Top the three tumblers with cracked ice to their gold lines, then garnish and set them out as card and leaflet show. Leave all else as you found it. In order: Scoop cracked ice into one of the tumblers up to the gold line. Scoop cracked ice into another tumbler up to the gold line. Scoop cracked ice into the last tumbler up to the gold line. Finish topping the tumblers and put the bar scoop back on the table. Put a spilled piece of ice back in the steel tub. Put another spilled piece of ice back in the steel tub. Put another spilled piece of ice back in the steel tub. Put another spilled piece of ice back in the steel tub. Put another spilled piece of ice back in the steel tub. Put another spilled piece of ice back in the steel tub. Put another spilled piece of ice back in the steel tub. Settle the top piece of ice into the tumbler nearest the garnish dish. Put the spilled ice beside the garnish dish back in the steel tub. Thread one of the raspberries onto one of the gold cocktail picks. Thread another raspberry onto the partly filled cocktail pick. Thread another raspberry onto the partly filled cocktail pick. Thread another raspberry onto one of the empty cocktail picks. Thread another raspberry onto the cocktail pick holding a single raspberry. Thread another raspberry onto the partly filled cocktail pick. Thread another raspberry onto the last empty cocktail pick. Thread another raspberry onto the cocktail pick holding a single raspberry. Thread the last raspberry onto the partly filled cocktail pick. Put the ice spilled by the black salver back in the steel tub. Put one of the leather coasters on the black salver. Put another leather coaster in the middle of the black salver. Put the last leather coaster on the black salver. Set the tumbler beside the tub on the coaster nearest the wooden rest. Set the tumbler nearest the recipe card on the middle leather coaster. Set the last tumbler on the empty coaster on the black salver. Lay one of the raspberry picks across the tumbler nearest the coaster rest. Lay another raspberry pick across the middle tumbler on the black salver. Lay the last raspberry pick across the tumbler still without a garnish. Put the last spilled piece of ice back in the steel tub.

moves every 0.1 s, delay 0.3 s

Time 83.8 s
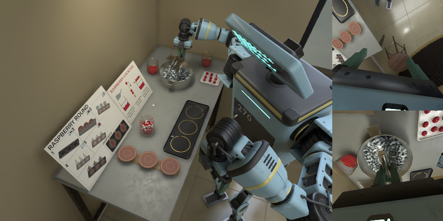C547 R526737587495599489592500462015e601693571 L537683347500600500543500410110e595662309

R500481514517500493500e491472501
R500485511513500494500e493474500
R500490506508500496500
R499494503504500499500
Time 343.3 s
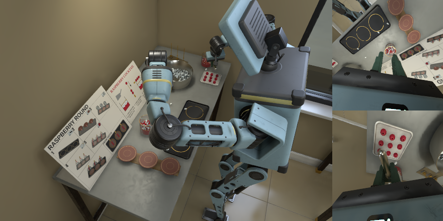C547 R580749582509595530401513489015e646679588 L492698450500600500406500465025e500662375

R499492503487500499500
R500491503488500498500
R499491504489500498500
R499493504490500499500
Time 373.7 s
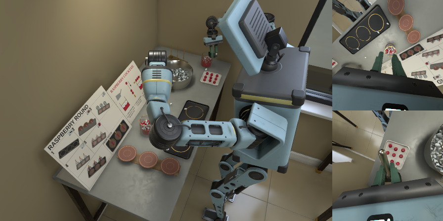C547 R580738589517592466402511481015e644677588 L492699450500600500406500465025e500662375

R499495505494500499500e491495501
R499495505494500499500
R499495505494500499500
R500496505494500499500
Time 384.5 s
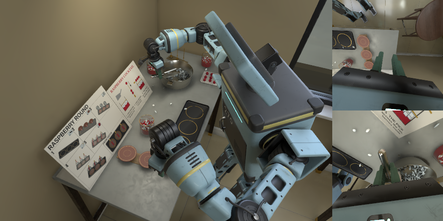C547 R492742542520598496455513589015e553682566 L499699359500600500445500416025e549663303

R500498520500518502500
R501498521500518502500
R501498522500518502500
R501497521500517504500e514508501
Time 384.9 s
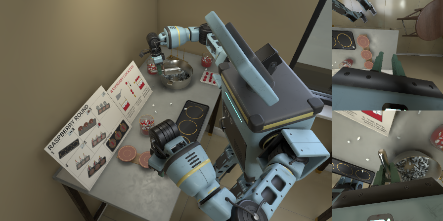C547 R492741551516598490482513598015e558683567 L499699358500600500445500416025e549663303

R502495521500515506500e518510501
R505490521501509510500e526513503
R508483520502504515500e534516502
R510482520503501517500e536520500
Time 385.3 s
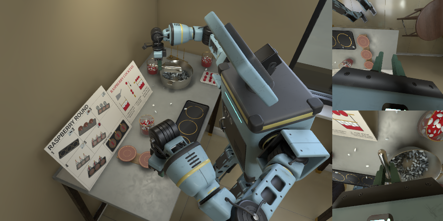C547 R492740561507599487508513599015e564685568 L499699359500600500445500416025e549663303

R510481520503500518500e536518497
R510481521503500518500e535518495
R510482520502500517500
R507484515502500514500
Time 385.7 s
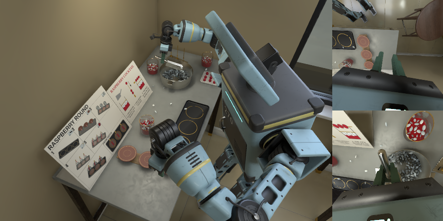C547 R496733570483598490511512599015e578693569 L499698359500600500445500416025e549662303

R506490510501500509500
R502495505
R500498501500500501500
hold
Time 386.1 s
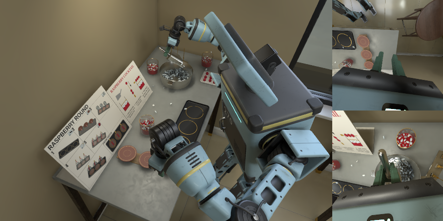C547 R500725578461592494508510599015e591700567 L499698359500600500445500416025e549663303

hold
hold
hold
hold
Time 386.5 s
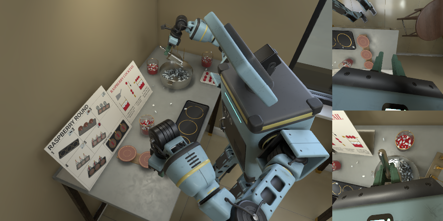C547 R500725579459591494508510599015e593701566 L499699358500600500445500416025e549663303

R492505501500500503500
R484511502501500506500
R475517504501500509500e495509499 Le501500500
R469522505501500512500e495512497
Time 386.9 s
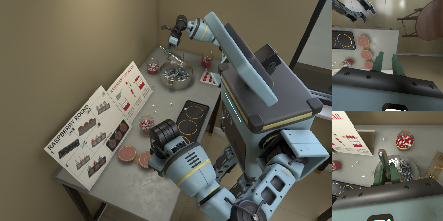C547 R500725579459591494508511599015e593701566 L499699359500600500445500416025e549663303

R475521504501500512500e499511497
R486518503502500509500e505510496
R496514501501500507500e508511495
R503510499501500506500e512511494
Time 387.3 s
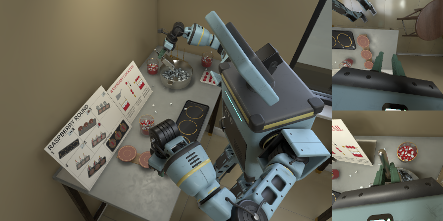C547 R488733580446584494506510599015e591704566 L499698359500600500445500416025e549662303

R506512499501500504500
R506512499500500503500
R504510499500500503500
R504510499500500501500
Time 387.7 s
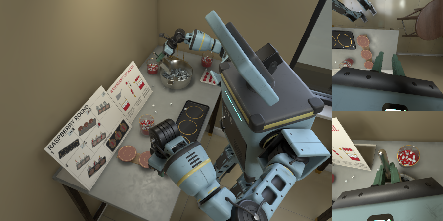C547 R487739581438578496505509600015e594708564 L499699359500600500445500416025e549662303

R504510500500500498500
R503509500499500496500
R502509500499500496500
R502509499500500496500e496500501
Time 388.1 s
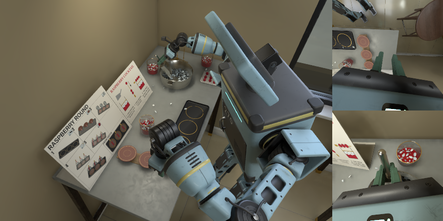C547 R489744580435576496504509600015e598711562 L499698359500600500445500416025e549663303

R502509499500500496500
R503509500499500496500
R504507500499500496500
R504505499
